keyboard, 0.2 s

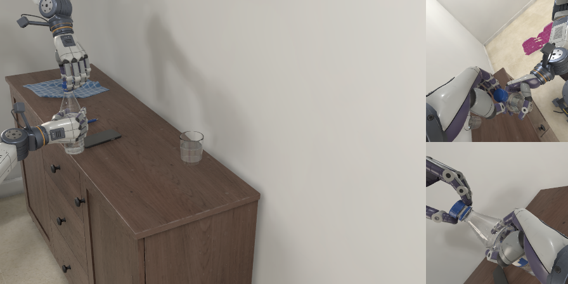R -384 666 1516, 18 -3 98, 98 -5 -18, 28, tips 17 13 123, 22 63 128, 2 49 126, -12 54 121, -27 67 109. L -396 566 1488, 0 100 0, -53 0 85, 24, tips 16 -26 124, 21 -68 125, 4 -63 126, -12 -60 122, -28 -62 109. Camera 882, 1 44 90, 100 -3 0

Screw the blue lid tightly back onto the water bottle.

R> x15 L> f1 e13 x15
